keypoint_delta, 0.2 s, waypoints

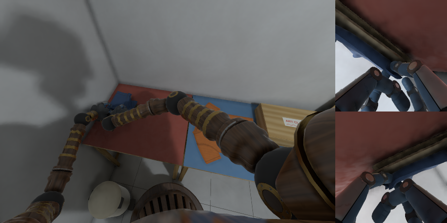R -308 838 604, 5 64 77, -22 -74 64, 4, tips 0 -8 178, -26 0 113, 3 15 180, -141 0 160. L -445 838 633, 16 62 77, -24 78 -58, 5, tips 0 10 179, -26 0 113, -1 -14 179, -50 0 179. Base. Camera 890, 0 81 58, 100 0 0

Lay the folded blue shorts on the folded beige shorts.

R500500500499497502501504497t500507495i501500500m497486492r501500500 L500500500501496503498504497t500484490i500500501m501513493r500500500 B500500500
